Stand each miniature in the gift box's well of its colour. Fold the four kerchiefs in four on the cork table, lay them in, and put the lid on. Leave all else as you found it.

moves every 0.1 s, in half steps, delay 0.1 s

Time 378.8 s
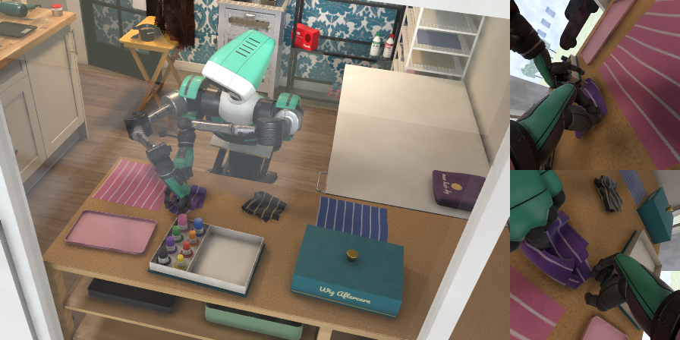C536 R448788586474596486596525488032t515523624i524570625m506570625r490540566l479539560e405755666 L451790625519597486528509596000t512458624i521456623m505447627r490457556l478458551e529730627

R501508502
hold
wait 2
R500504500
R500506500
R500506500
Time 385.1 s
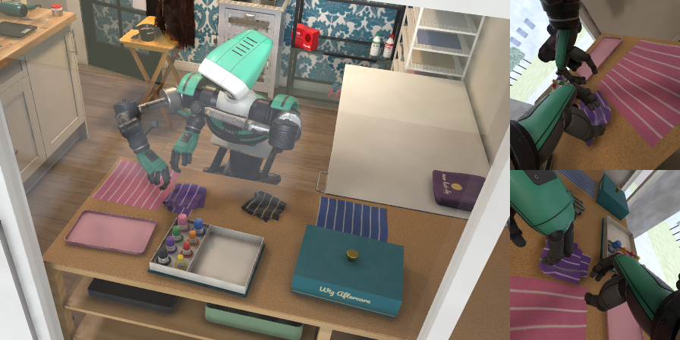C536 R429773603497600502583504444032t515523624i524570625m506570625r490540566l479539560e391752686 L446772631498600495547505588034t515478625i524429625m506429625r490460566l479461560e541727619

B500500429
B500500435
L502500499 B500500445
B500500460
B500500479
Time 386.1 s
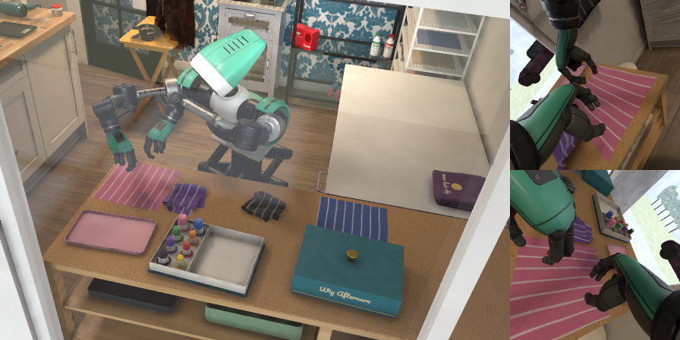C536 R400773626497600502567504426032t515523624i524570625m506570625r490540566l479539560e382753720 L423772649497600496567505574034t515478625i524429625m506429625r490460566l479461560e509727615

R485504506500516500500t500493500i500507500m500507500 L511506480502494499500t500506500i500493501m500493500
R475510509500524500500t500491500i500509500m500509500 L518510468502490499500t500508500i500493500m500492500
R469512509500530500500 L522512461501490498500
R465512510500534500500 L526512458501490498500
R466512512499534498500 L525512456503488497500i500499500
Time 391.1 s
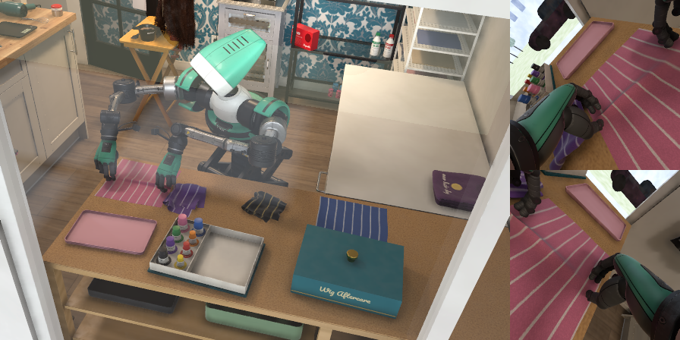C536 R383793636501600504494504400021t515529624i524564625m506564625r490540566l479539560e377758742 L435792624501600504540496592019t515470624i524436625m507436625r490461564l478460559e523739608

Lm500498501
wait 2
R501500504i501501500
R502500508
R503500510
R503500510 Lm499498500
R503500510
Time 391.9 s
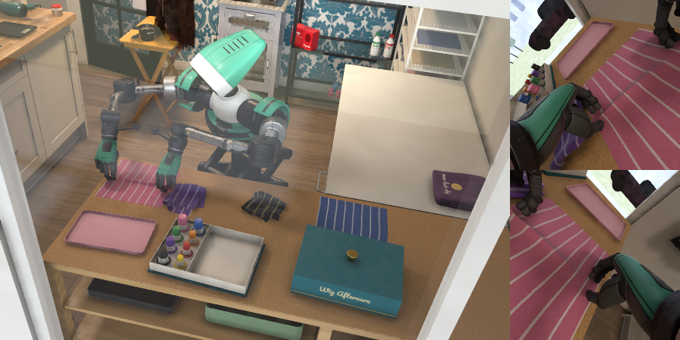C536 R383793637501600504494504400022t515529625i524566625m506565625r490540566l479539560e377758743 L435792624501600504540496592020t515471625i524436625m506436625r490460566l479461560e523739608

R503500510i499499500 Lm500498500
R503500510
R503500510i499498500
Lm500499501
Ri500497500
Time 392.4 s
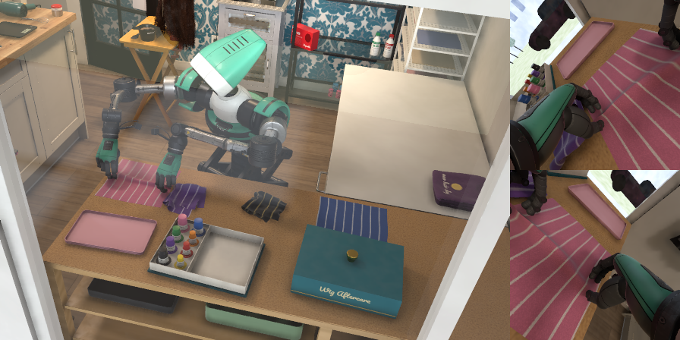C536 R384793639501600504494504400022t515529625i524566626m506565625r490540566l479539560e377758745 L435792624501600504540496592021t515471625i524436625m506435625r490460566l479461560e523739608

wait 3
Ri500497499
hold
Rt500496500i500503499m500505500
R501496502t500490500i499511500m500511501 Lm501499501
R501494502498500501500t500485500i499518500m500516501
R501494502t500483500i500519500m500521500 Lm501500500
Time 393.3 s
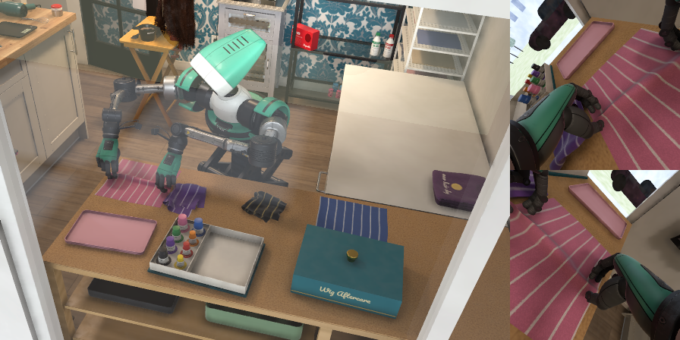C536 R384793640501600504494504400029t515525625i524568625m506569625r490540566l479539560e377758745 L435792624501600504540496592021t515471625i524436625m506435625r490460566l479461560e523739608

R499498502t500486500i500514500
R499498504m500507499
R499498504i500503500m500501500
R499498504 Lm499499500
R499498504
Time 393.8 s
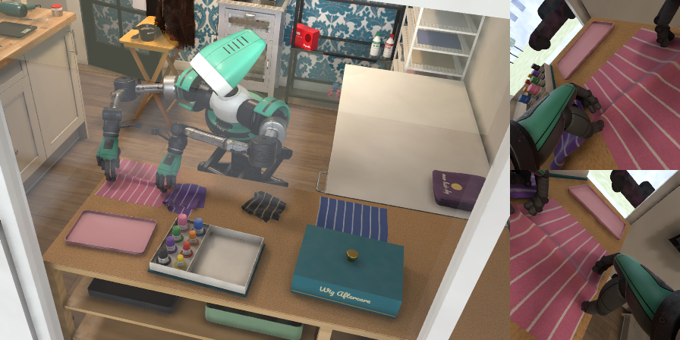C536 R384792640501600503494503400067t515506625i523588625m506589625r490540566l479539560e377758746 L435792624501600504540496592021t515471625i524436625m507435625r490460566l479461560e523739608

R499498504
R502498506 Lm500500501
R502498506
R501498504
R499498504
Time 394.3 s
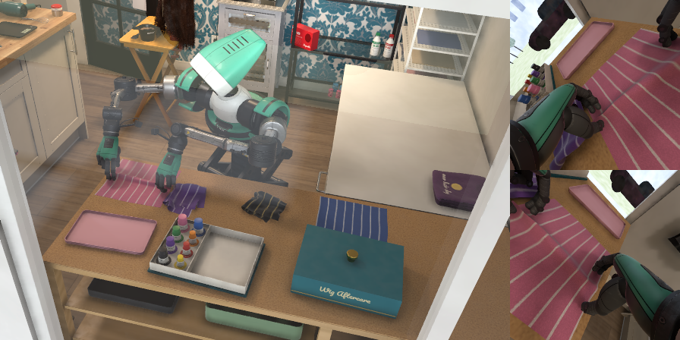C536 R384792642501600503494503400068t515506625i523589625m506588625r490540566l479539560e377758748 L435792624501600504540496592021t515471625i524436625m506435626r490460566l479461560e523739608

hold
R499500504
hold
hold
R501498502 Lm500499500
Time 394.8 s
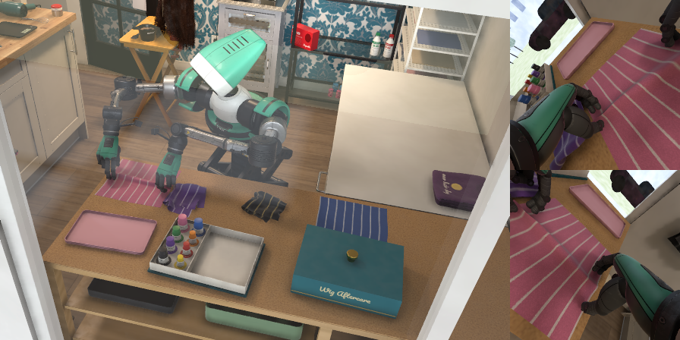C536 R384792642501600503494503400068t515506625i523589625m506588625r490540566l479539560e377758749 L435792624501600504540496592021t515471625i524436625m506435626r490460566l479461560e523738608

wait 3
R500504500
R500506500
R500506500
hold
hold
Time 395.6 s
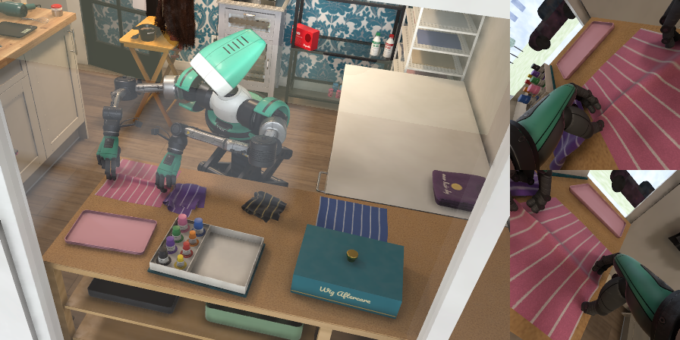C536 R384793643501600503494503400068t515506625i523589625m506588625r490540566l479539560e377758749 L435792624501600504540496592021t515471625i524436625m506435625r490460566l479461560e523739608

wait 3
R502502499
hold
Lm501500500
R500500500
hold
hold
R500502500 Lm499500500
Rm500501501
hold
hold
R501502504t500504500i500495500m500495500
R502502506
R502502508i500495500
R502502508t500503500i500496500m500495500
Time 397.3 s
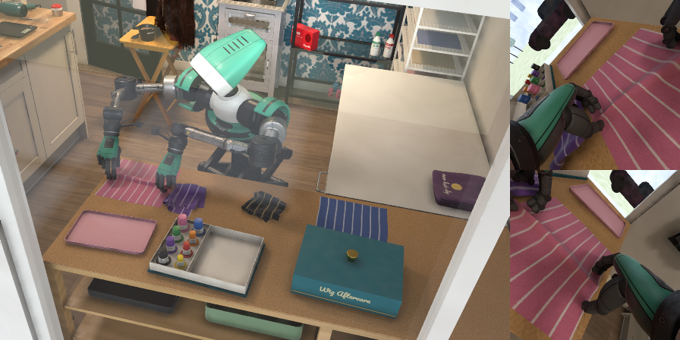C536 R384793643501600503494503400062t515508625i523585625m506587625r490540566l479539560e377758749 L435792624501600504540496592021t515471625i524436625m506435625r490460566l479461560e523739608

R502502508t500499500i501500500m500499500
R502502508t500504500i500498500m500497500r500500499l500500499
R502502508t500501500i500499500r499500500l501500500
R502502508t500502500m500498500r499500500 Lm500500501
R502502506t500506499i500496500m500495499r500500499l500500499
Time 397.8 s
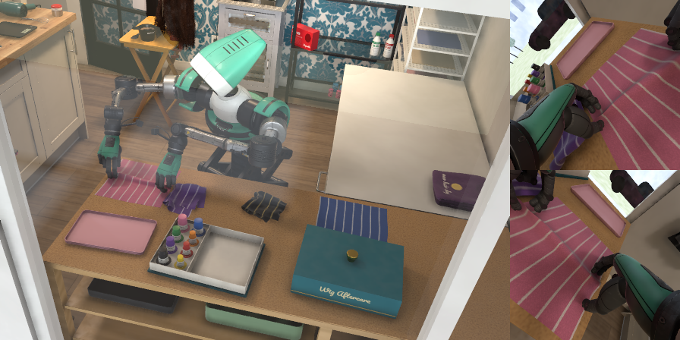C536 R384793644501600503494503400057t515511625i524581625m506586625r490540565l479539559e377758751 L435792624501600504540496592021t515471625i524436625m506435625r490460566l479461560e523739608

Rt500499500i500499500m500499500r501500500l500499500
R501502502t500504500i500497500m500497500l500500499
Rt500498500i500502500m500497500r500500501l500500501
Rm500496500
R500500500
R499498496m501495500 Lm500499500
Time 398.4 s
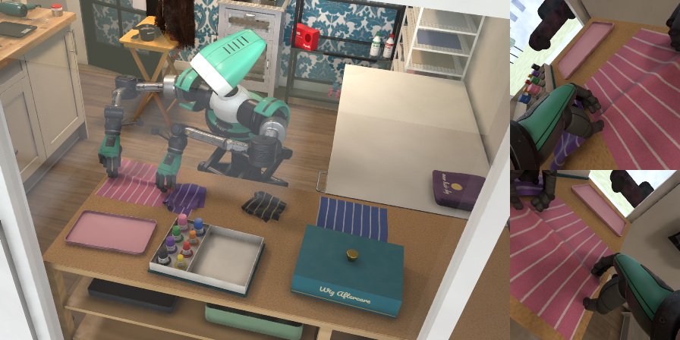C536 R384793645501600503494503400054t515513624i524580625m506584625r490540566l478539560e377758751 L435792624501600504540496592021t515471625i524436625m506436626r490460566l479461560e523738608

R498496494498500501500
R499494490490500503500
R498494486488500503500m500500501
R499498482m499502500
R500502484
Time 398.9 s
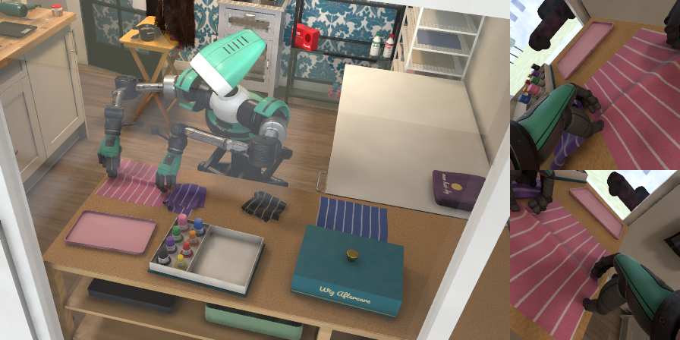C536 R384792643500600498494498400053t515512624i524581625m507579625r490540566l478539560e377759751 L435792624501600504540496592021t515471625i524436625m506435625r490460566l479461560e523739608

R499504490 Lm501500500
hold
R500498500
Lm500499500
hold
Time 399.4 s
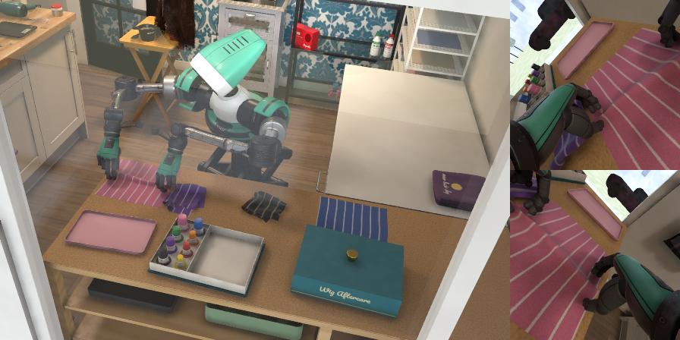C536 R384792641499600498494498400054t515512624i524581625m506581625r490540566l478539560e377759750 L435792624501600504540496592021t515471625i524436625m507435625r490460566l479461560e523739608

hold
R500502500
R500504500
hold
R500502500 Lm499500501
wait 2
R499502498t500506500i500494500m500495500
R499502496t500511500i500489500m500489500
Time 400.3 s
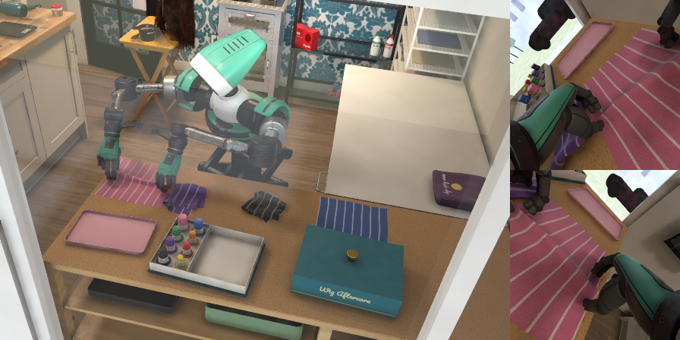C536 R384793641499600498494498400054t515512624i524581625m506581625r490540566l478539560e377759749 L435792624501600504540496592021t515471625i524436625m506435626r490460566l479461560e523739608

R498502494t500512500i500488500m500488500 Lm500499500
R498502492t500512500i500493500m500490500
R498502492498500501500t500498500i500495500m500495500
R500502492t500503500i500498500m500499500
R500502492t500509498i500496499m500497499r500500498l501500498
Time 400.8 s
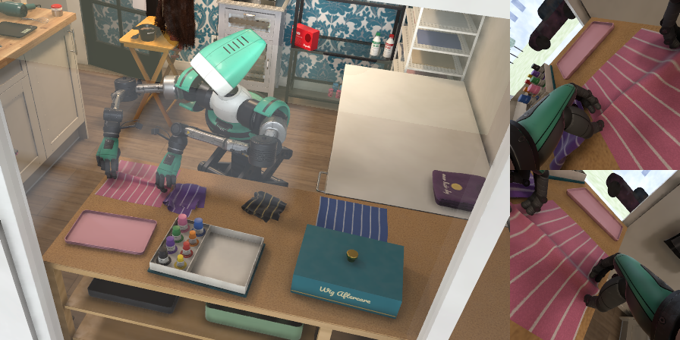C536 R383793640499600498494498400033t515519625i524568625m506567625r490540566l478539560e377759748 L435792624501600504540496592021t515471625i524436625m506435625r490460566l479461560e523739608

R498502492t501516497i499494498m500495498r500500497
R498502492t501516497i499494499m500494498r500500497l501500497 Lm501500500
R498500492t501510498i499495499m500496499r500500497l501500497
R500500494t500505499i500497500m500497500r500500497
R498498494t500503500i500497500m500497500r500500497l500500498
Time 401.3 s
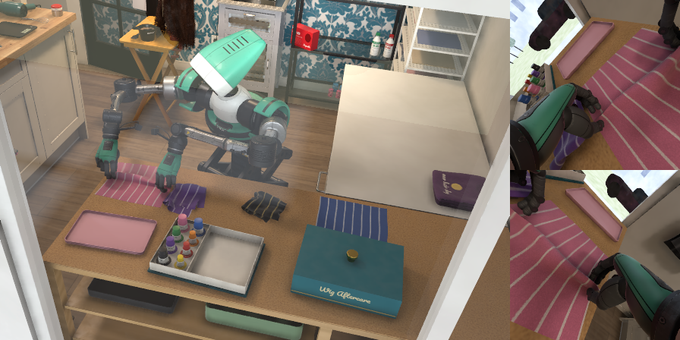C536 R383793638499600497494497400012t516534622i523560624m506561623r490540563l479539557e377760747 L435792624501600504540496592021t515471625i524436625m507435625r490460566l479461560e523739608

Rt499493503i501506502m500505502r500500502l500500502
R499498498r500500503l500499503
hold
Rr500500502l500500502 Lm499499500
Rt500496500r500500502
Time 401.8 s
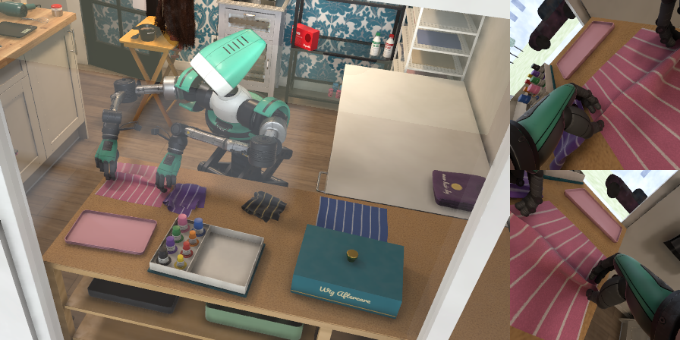C536 R383793637499600497494497400020t515530624i524565626m506565625r490540564l479538558e377760746 L435792624501600504540496592021t515471625i524436625m507435625r490460566l479461560e523739608

R501500502t500503500i500495500m500496500l500501501 L501500502498500501500t500495499i500503500m500503500
R501498502t500504500i500494500m500495500 L501498502492500502500t500494499i500504500m500504500
R501498504i500494500m500495500 L501498504488500501500t500495500m500504500
Rt500504500i500494500m500495500 Lt500497500i500504500m500505500
Rt500503500i500494500m500495500 L501500502496500501500t500497500i500504500m500504500
Rt500503500i500493499m500495500 Lt500496500i500504500m500505500
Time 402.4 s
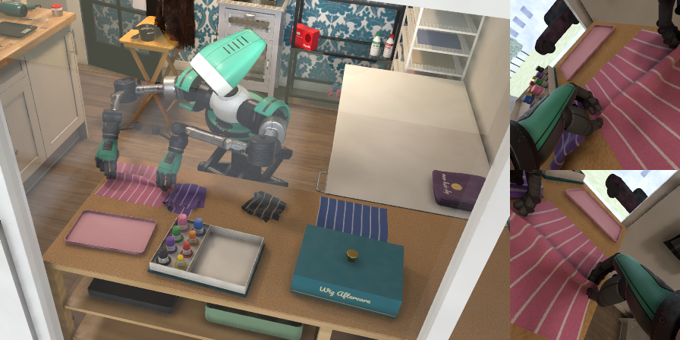C536 R383793637499600497494497400010t515534624i524558626m506559625r490540566l479539559e377760746 L435792624500600499540501592011t515466624i524440625m506440625r490460566l479461560e522738608

Rt500504500i500493499m500495500 Lt500496500i500504500m500505500
Rt500504500i500494499m500495500 Lt500496500i500504500m500505500
Rt500504500i500495499m500495500 Lt500496500i500505500m500505500
Rt500505500m500495500 Lt500496500i500505500m500505500
Rt500506500m500495500 Lt500494500i500505500m500505500
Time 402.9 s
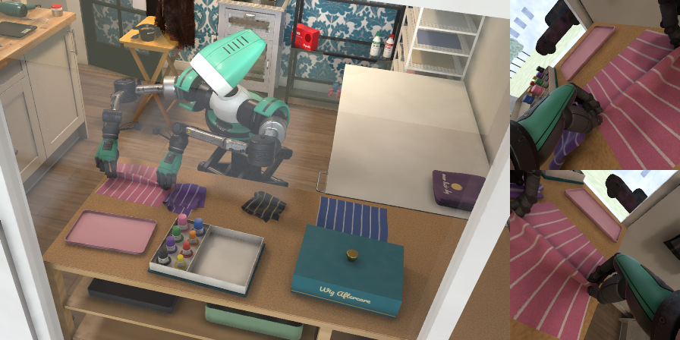C536 R383793637499600497494497400000t515538625i524550625m506552626r490540566l479539559e377760746 L435792624499600498540502592000t515461625i524446625m506447626r490460566l479461560e522738608

Rt500507499i499497499 Lt500494500i500506499m500506499
Rt500507498i498498499m500497498 Lt500493498i499504499m500504498
Rt501512496i497495498m500494496r500501498l500500499 Lt500487495i498507497m499507496r500500498l500500498
Rt501517494i497492497m499492495r500500497l501500497 Lt501482494i497509497m498510495r500500497
Rm499491495 Lt501480494l501500497
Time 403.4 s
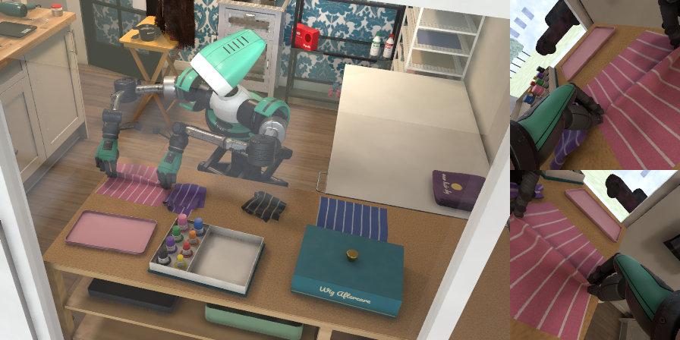C536 R383793637499600497494497400000t515539625i524550625m507550626r490540565l479539559e377760746 L435792624499600498540502592000t515462626i525449626m507449627r490460566l479461560e522738608

Rr500500497l501501497 Li497507497r500500497
R500498500t502521492i497490496m499490494r500500497 L500500500t502476491i496510496m500510494r500500497l501499497
R499494498t502523491i496489496m498488494l500500498 L499494496t502475490i496512495m500511494
R498488494r500500497l500500498 L498488494t502475490r499500497l500500498
R498482492502500499500l500500498 L500480492l500500498
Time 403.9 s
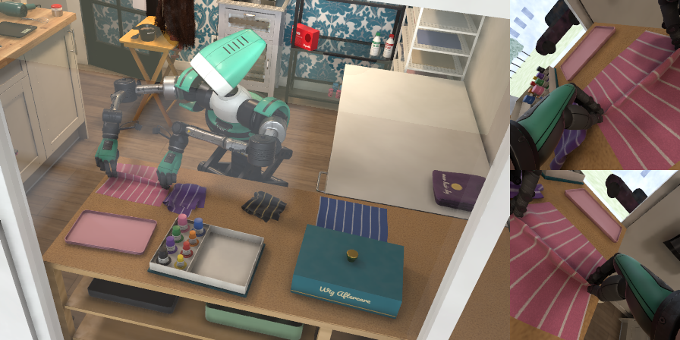C536 R383792637499600497494497400000t515539625i524549625m507550626r491540561l479540555e377759746 L435792624499600499540502592000t516460626i525448626m506450626r491460561l479460555e522738608

R500478492t503524490r500501497l500501498 L500474494502500499500r500499497l500500498
R500476494l500501498 L500470492l500499498
R498476492 L498472492r500499498l500499498
R498476492502500499500r499501499l500501499 L498476494
R500478492 L499480496r499499499l500499499
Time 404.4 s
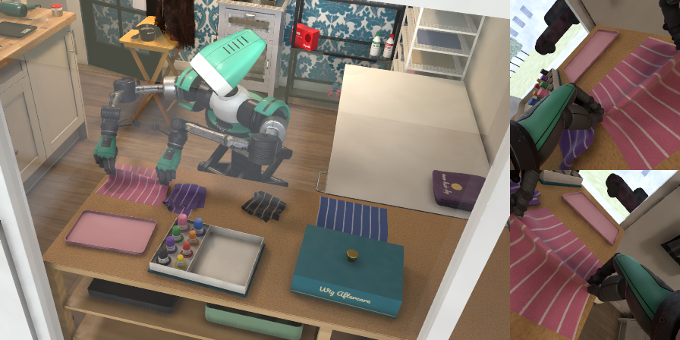C536 R383787635500600498494498400000t515539625i523549625m507549626r491541557l479541552e377758743 L434786622500600500540501592000t517460626i526448626m506454624r490459558l479459552e523736608

R500480494502500499500r499501499 L499484496l500499499
R498482494r500502499 L499488496r500499499
R499486496 Lr500499499
R499492498 Lr500499499
R500496500
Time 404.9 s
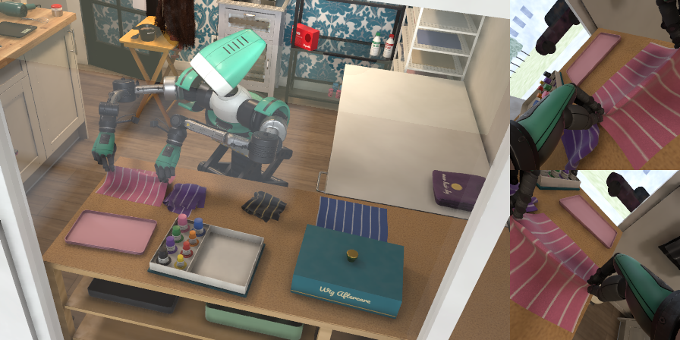C536 R382783634500600500494500400000t515539625i523549625m507549626r490543556l478542551e377756740 L434782621500600499540501592000t517459626i526448626m506455624r490458556l478458551e523735609

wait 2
R500500500
hold
R499492496 L501492496
R499482490 L500482492
R498468484 L498468484e503486503
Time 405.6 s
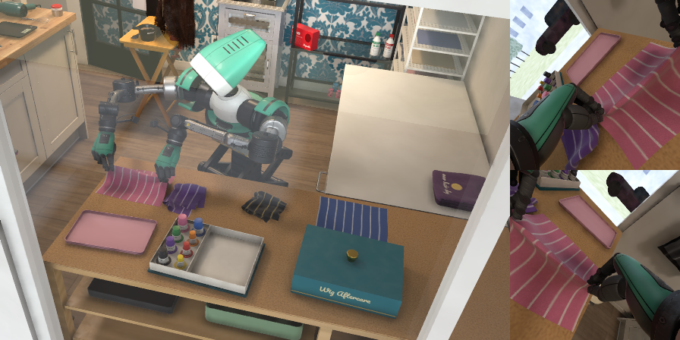C536 R382782633500600500494500400000t515539625i523549625m507549626r490543556l478542551e378756739 L434782621500600499540501592000t517459626i526448626m506456624r490457556l478458551e523735609

R496460478 L494458479e505478505
R493456475 L493454473
R494456471 L492456471
R493460467 L493462469
R492464463499500502500 L492464465498500501500
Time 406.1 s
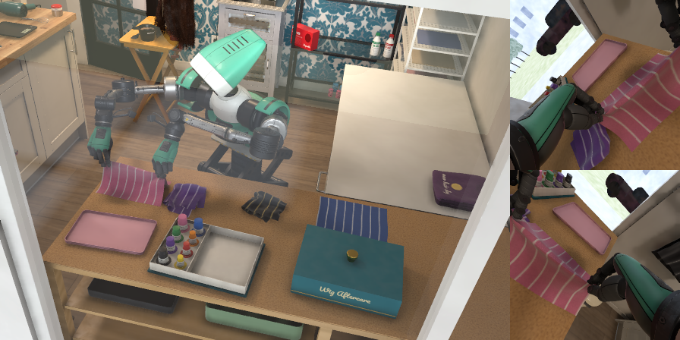C536 R381773628500600500494500400000t515539625i523549625m507549626r490543556l478542551e379753732 L433773615500600500540500592000t517459626i526448626m506456623r490457556l478458551e524731609

R491468461497500503500 L491468461496500501500
R491470459494500502500 L491468459
R489470460e514478461 L491470459496500501500
R489472460496500501500 L491470459496500501500
R492472463 L491474461494500502500
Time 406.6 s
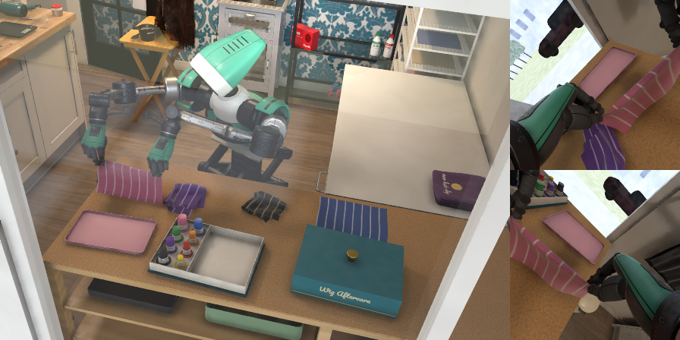C536 R379765618500600498494498400000t515539625i523549625m507549626r490543556l478542551e382749722 L430764606500600498540502592000t517459626i526448626m506456623r490457556l478458551e524729610

R493476467496500501500 L492478465
R494480472496500501500 L494482472
R495486481 L497486480499500502500
R497492490 L497492490
hold
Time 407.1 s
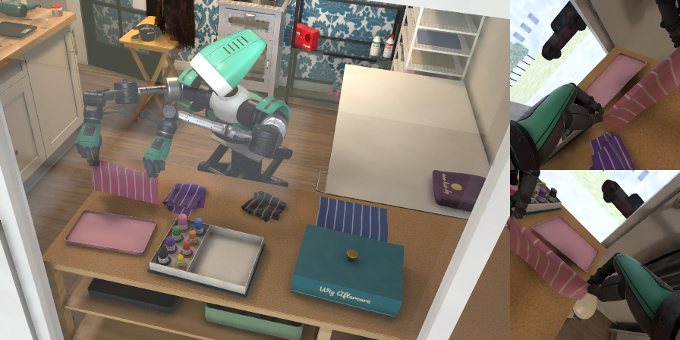C536 R377760610499600496494496400000t515539625i523549625m507549626r490543556l478542551e385745714 L428759597499600495540505592000t517459626i526448626m506457623r490457556l478458551e523729610

R500498500498502501500
hold
hold
hold
hold
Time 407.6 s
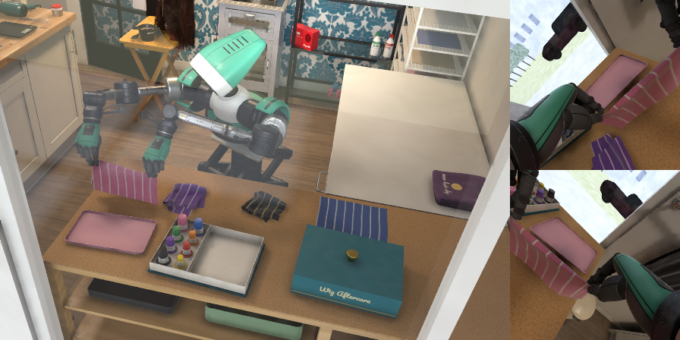C536 R377759609499600495493495400000t515539625i523549625m507549626r490543556l478542551e386745714 L428759597498600495540505592000t517459626i526448626m506457623r490457556l478458551e523729610

hold
hold
hold
hold
hold
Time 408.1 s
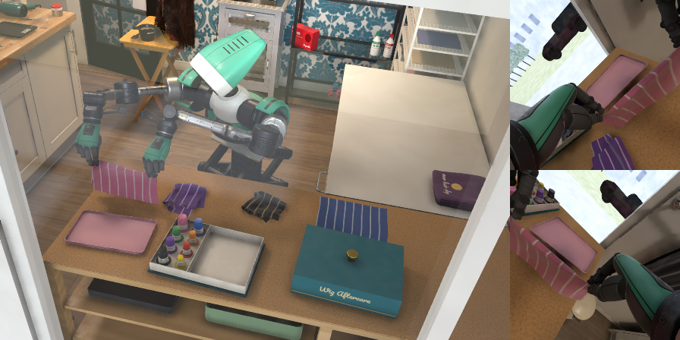C536 R377759609499600495493495400000t515539625i523549625m507549626r490543556l478542551e386745714 L428759597498600495540505592000t517459626i526448626m506457623r490457556l478458551e523729610

hold
hold
hold
hold
hold
R494500508 L494500508
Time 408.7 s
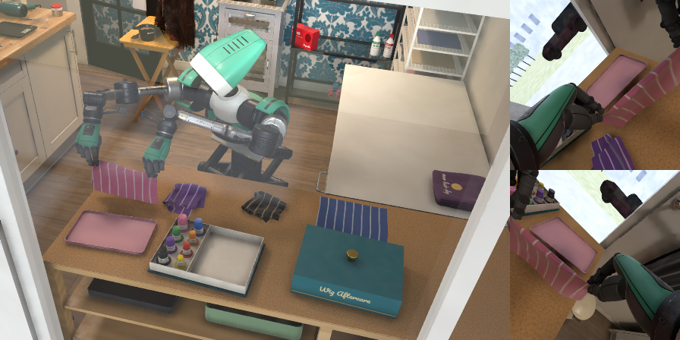C536 R377759609499600495493495400000t515539625i523549625m507549626r490543556l478542551e386745714 L428759597498600495540505592000t517459626i526448626m506457623r490457556l478458551e523729610

R483500515 L483500515e482490509
R473502524498500501500 L473500524498500499500
R467502530 L467500530
R466506534 L466506534498500501500
R468508534498500501500 L468508534
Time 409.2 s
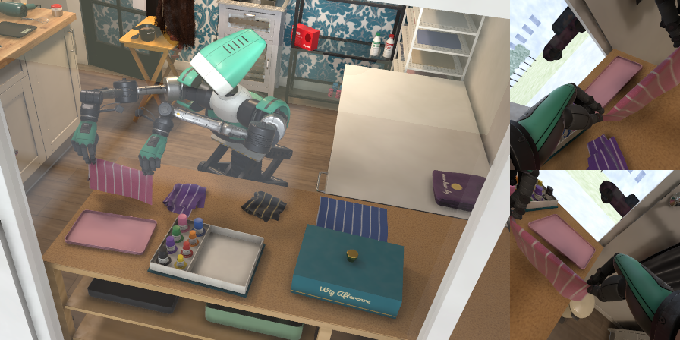C536 R372760613498600494493494400000t515539625i523549625m507549626r490543556l478542551e384746718 L424759601499600494540506591000t516458625i526448626m505457623r490457556l478458551e519727612

R479518531 L478518531496500501500
R490530530496498501500 L490528530
R502538531 L500536529496500501500
R507536531496500501500 L506536529496500501500
R509534533 L509536533496500501500e499506498
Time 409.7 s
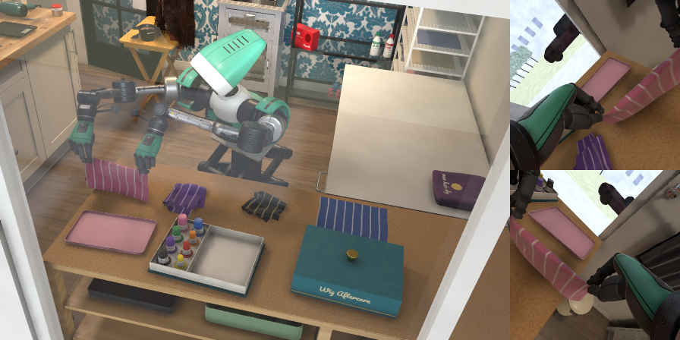C536 R368765621498600492494491401000t515539625i523549625m507549626r490543556l478542551e380751727 L419765609498600492540508591000t516458625i526448626m505457623r490457556l478458551e513728613

R508532535498500501500 L510534535e498500501
R510532537498500501500e491512550 L510532535498500501500e498502501
R510532537496500499500 L508532537498500501500
R510532537 L508532537496500501500
R508532537 L510532537
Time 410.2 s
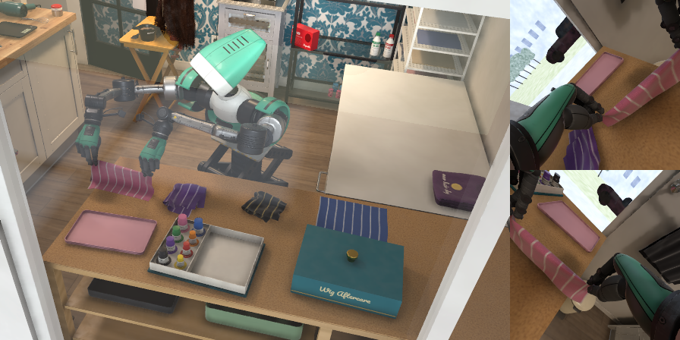C536 R370774629497599489494489401000t515539625i523549625m507549626r490543556l478542551e378755739 L421774617497599489540511591000t516458625i526448626m505457623r490457556l478458551e513730613

R510532535498500501500 L510532535498500499500
R510532535496500501500 L510532535498500499500
R510534535 L508532535496500501500
R508532537498498501500 L508532537496500501500
R510532537498498501500 L508532537
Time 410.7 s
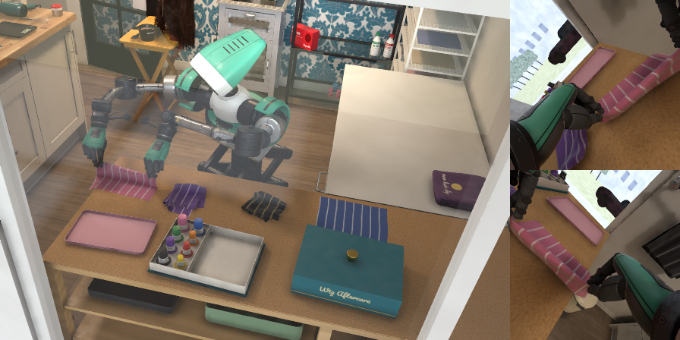C536 R372782638496599486494486401000t515539625i523548625m507549626r490543556l478542551e377758751 L423782626497599486540514591000t516458625i526448626m505457623r490457556l478458551e510732613

R510530537496500499500 L510530537498500501500
R509526533 L509528533496500501500e483504507
R506522529498500501500 L508524529e482500509
R506518523 L504516524
R505512517 L505512517
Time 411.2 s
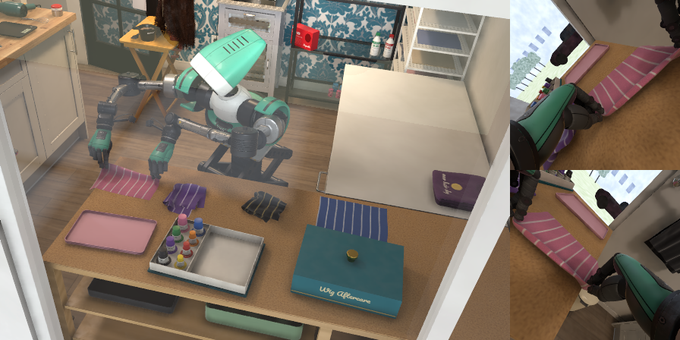C536 R374789646496599484494483402000t515539625i523548625m507549626r490543556l478542551e379760762 L425789634496599483539517590000t516458625i526448626m505457623r490457556l478458551e506734614

R503506510
hold
hold
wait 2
R500498500498500501500 L501500502498500501500
hold
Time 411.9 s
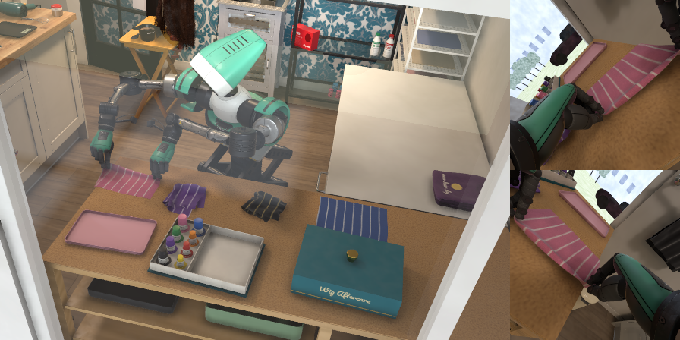C536 R374791649496599484494484402000t515539625i523548625m507549626r490543556l478542551e379760765 L426791636496599484540517590000t516458625i526448626m505457623r490457556l478458551e505734615

R502498499
L500498500
hold
R500498500
hold
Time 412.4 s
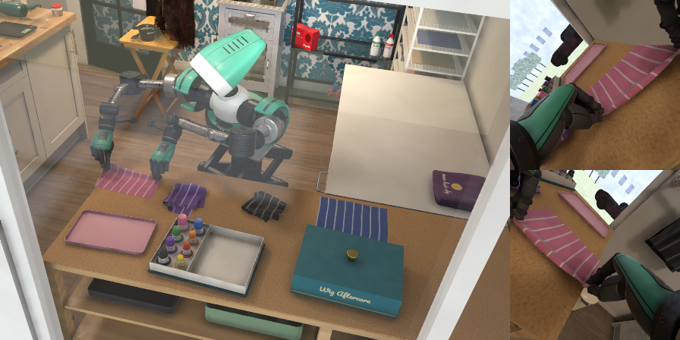C536 R374791649496598483494483402000t515539625i523548625m507549626r490543556l478542551e380760765 L426791636496598483540517590000t516458625i526448626m505457623r490457556l478458551e505734615

L502500501
R505500503 L505500503
R508500508 L508500506
R511500511498500501500 L509500510498500501500
R511500511 L512500513
R514500513 L514500513
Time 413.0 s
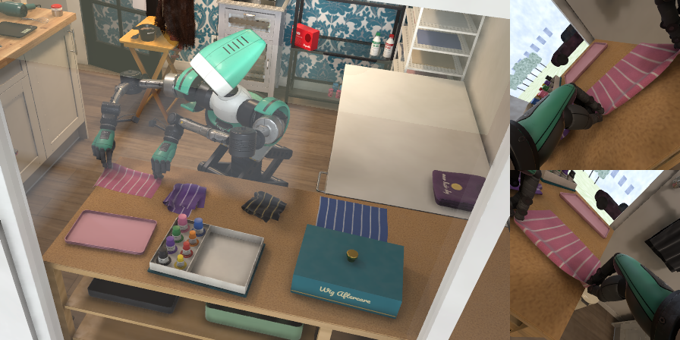C536 R376791650495598482494482402000t515539625i523548625m507549626r490543556l478542551e380759766 L427791638495598482539518590000t516458625i526448626m505457623r490457556l478458551e505734615

R511500509 L511500509
R508500508498500501500 L508500508
L505500505498500499500
hold
hold
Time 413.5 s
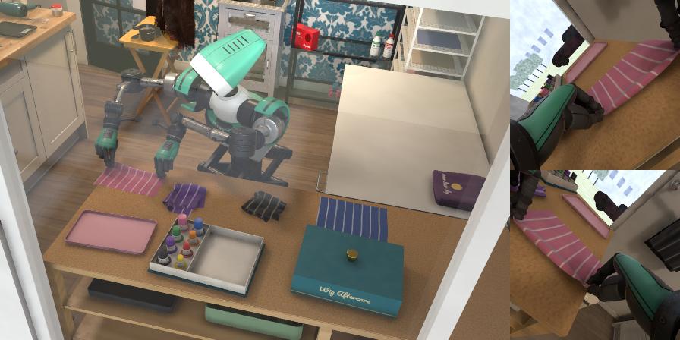C536 R378791652495598481494481402000t515539625i523548625m507549626r490543556l478542551e381759769 L429791639496598481540519590000t516458625i526448626m505457623r490457556l478458551e505734615

hold
Rt502521492i498493497m499492495r500500501 Lt501480492i495510496m500501498r500500501l500500501
Rt501506497i501507502m500504498r500498503l501499503 Lt500496497i498499499m501489502r500501504l501502502
Rt500490499i501517501m500519501r500499505l501497505 Lt499513499i498487500m501477503r500502509l501503507
Rt500484499i501522500m499518500r500498505l500498504 Lt499520500i499487499m502474503r500501506l501502507
Rt500482500i500518498m499518499 Lt499521500i499485499m500480501
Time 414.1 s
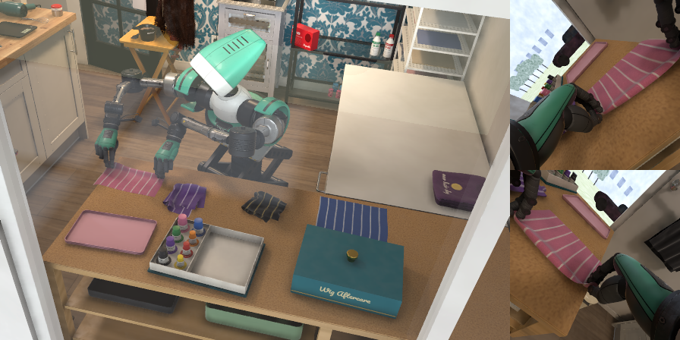C536 R378791652495598481494481402008t515536624i524558627m507560626r490541560l479540555e381759769 L429791639496598481540519590006t516463624i524441626m507442625r490459562l479461556e505734615

Rt500490500i500509499m499508499r500500502l500500502 Lt499511500r500500502l500500502
Rt500497500r500500502 Lt500503500m499498500l500500501
Rr500500502 Ll500500501
Rr500500502l500500502 Lr500501501
Rr500500502
Rr500500502
hold
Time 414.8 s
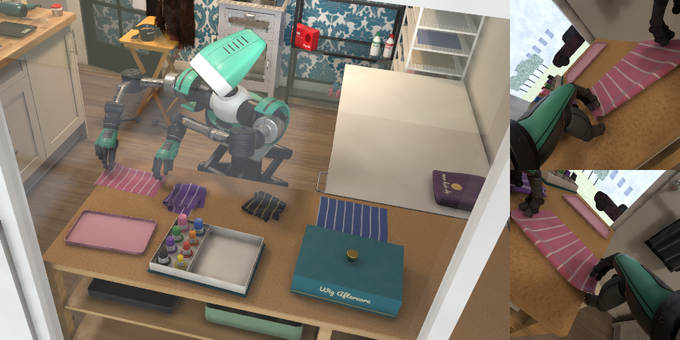C536 R378791652495598481494481402034t515522624i524571625m506572625r490541565l478539559e381759769 L429791639496598481540519590033t515478625i524429625m506429625r490460566l478461559e505734615

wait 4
R501486502 L501490502
R501474504 L501482504
R497462503502502499500 L501472504
R490460501503506497500 L503466503e507480502
R482464495509514495500e493488475 L507462502e511466503
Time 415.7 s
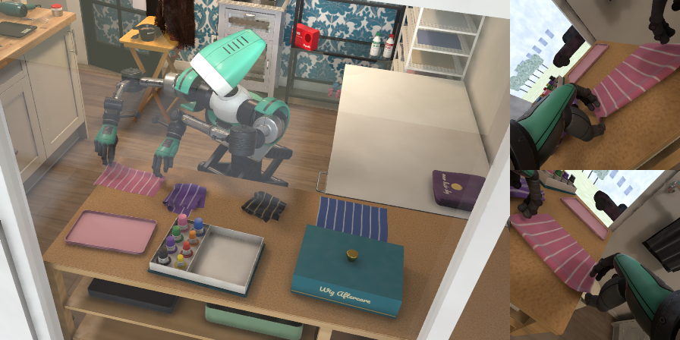C536 R377786652495598482493482402034t515522624i524571625m506572625r490541566l478539559e381758769 L429787640496598481540519590033t515477625i524429625m506429625r490460566l478461559e505733615

R479472491513522494500 L510464499e518456505
R478472489515526496500e491494475 L513464496e522462504
R476476490515526496500e490494457 L515468496e523476500
R474474489513524496500 L513468496
R476480490513520494500 L513474496
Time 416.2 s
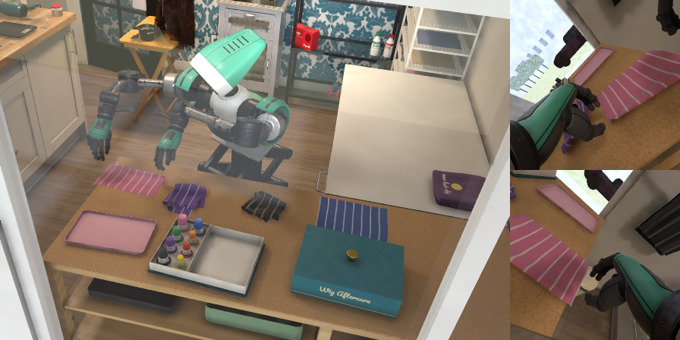C536 R372779651498600494474493404034t515522624i524571625m506572625r490541566l478539559e378756761 L432779639496598481540519590033t515477625i524429625m506429625r490460566l478461559e509725616

R481482493509516495500 L510478497
R488486495506512498500 L508484498
hold
L502496499
hold
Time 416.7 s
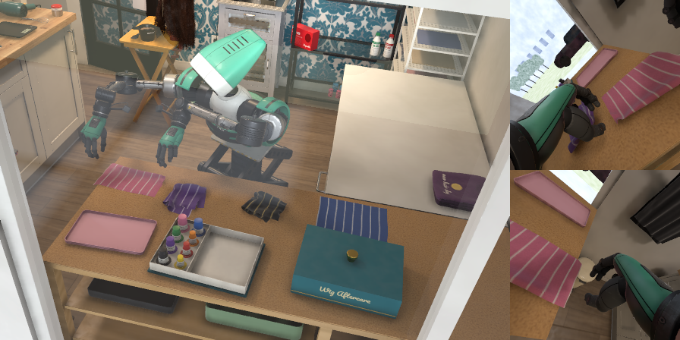C536 R369776649500600500464500407034t515522624i524571625m506572625r490541566l478539559e377754754 L434775639496598481540519590033t515477625i524429625m506429625r490460566l478461559e512724616

hold
L500500500501500502500
hold
hold
R499500498503508497500t500494500i500506500m501506500
R499502498504516493500t500489500i500511500m501511500
